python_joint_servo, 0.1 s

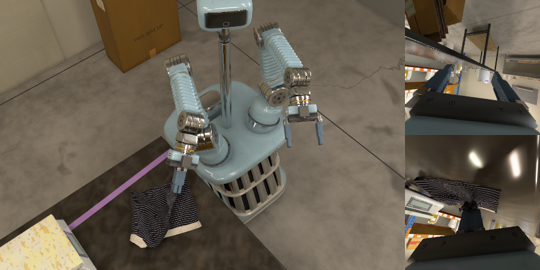R joints 39 -34 16 110 -42 47 6, 322 -503 937, 47 -68 -57, 49 73 -47, 3. L joints -109 26 -84 88 24 37 -18, 486 -88 996, 72 -51 -47, 57 82 0, 93. Torso joints 243. Camera 1017 -847 2250, -50 33 -80, 62 78 -6
right.servo_j([0.686, -0.591, 0.272, 1.917, -0.727, 0.825, 0.098])
right.gripper.move(0.003)
left.servo_j([-1.897, 0.461, -1.462, 1.534, 0.418, 0.648, -0.312])
left.gripper.move(0.093)
torso.move(0.243)

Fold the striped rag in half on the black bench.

right.servo_j([0.709, -0.606, 0.357, 1.931, -0.733, 0.862, 0.155])
right.gripper.move(0.018)
